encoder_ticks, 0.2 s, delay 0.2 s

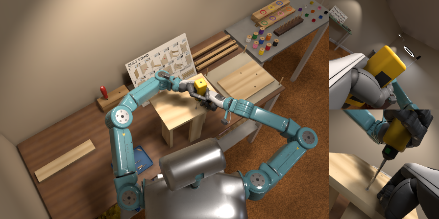R joints 88 59 -68 127 70 -47 45, 468 -103 1187, 21 43 -88, 77 48 42, 0, tips 21 44 80, 17 48 124, 6 43 74. L joints 119 10 -119 67 -143 -70 -11, 407 -96 1334, -90 -43 3, -43 90 0, 0, tips 20 -38 119, 21 -49 123, 5 -36 118. Torso joints 346. Base. Camera -258 111 2397, 51 -2 -86, -8 -100 -2
3051,2723,1279,3488,2839,1516,2555,0,21,44,80,17,48,124,6,43,74,3399,2165,699,2811,419,1249,1918,0,20,-38,119,21,-49,123,5,-36,118,346,0,0,2048

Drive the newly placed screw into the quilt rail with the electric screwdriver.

3038,2714,1266,3476,2834,1518,2550,0,21,44,81,15,57,127,6,43,75,3366,2143,700,2773,418,1209,1928,0,20,-60,110,19,-26,110,5,-35,117,344,0,0,2048
